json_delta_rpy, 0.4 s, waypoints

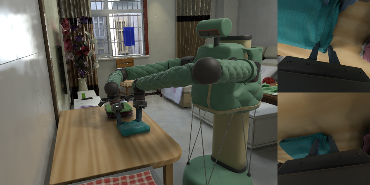R 778 -95 18, -7 20 -98, -27 -95 -18, 30. L 664 -65 18, 16 14 -98, -25 -95 -18, 31. Camera 1297 999 493, -50 -83 -24, -85 53 -5

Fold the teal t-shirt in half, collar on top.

{"right": {"position": {"x": 1.0, "y": 4.2, "z": -0.7}, "rotation": {"roll": 0.7, "pitch": -0.4, "yaw": 0.0}, "grip": 0.20}, "left": {"position": {"x": 1.5, "y": 5.0, "z": -0.6}, "rotation": {"roll": 0.6, "pitch": -0.3, "yaw": 0.1}, "grip": 0.21}}
